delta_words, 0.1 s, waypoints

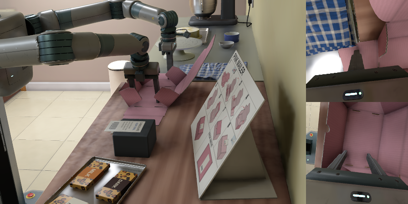R -62 601 1504, 7 95 31, 98 0 -20, 79. L 43 599 1757, 0 100 0, -19 0 -98, 0. Base. Camera 619, -2 38 93, 100 6 0

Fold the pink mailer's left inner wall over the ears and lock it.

R down 22 near 2 tipnear 1 cw 1 L right 20 down 6 near 4 tipaway 0 B500500499
